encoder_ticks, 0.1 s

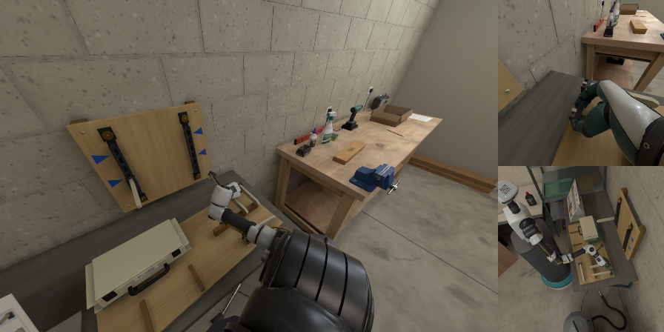R joints 5 33 83 -16 -71 126, 455 -579 76, 58 -19 -79, -31 -95 -1, 30, tips 15 24 124, 24 69 125, 6 69 124, -10 40 63, -21 40 57. Torso joints 438. Base. Head -60 36. Camera 34 -81 707, 40 -71 -58, -87 -50 0
2107,2420,2996,1872,1238,3486,30,15,24,124,24,69,125,6,69,124,-10,40,63,-21,40,57,438,0,0,2048,1362,2452

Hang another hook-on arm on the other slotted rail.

2105,2417,2996,1868,1242,3495,15,19,62,108,21,47,118,5,51,117,-10,40,61,-21,40,56,438,0,0,2048,1363,2452
